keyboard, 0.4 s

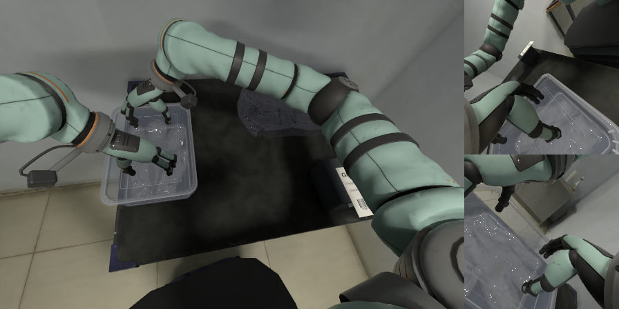R -155 378 300, 0 100 1, -99 0 -14, 60, tips 13 3 105, 17 75 105, 3 76 105. L -130 378 172, 0 100 0, -99 0 -11, 59, tips 13 -3 104, 18 -76 105, 3 -75 105. Base. Head -20 44. Camera 461, 9 86 50, 100 -10 0

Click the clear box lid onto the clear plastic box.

R> r4 index 1 1 0 L> r5
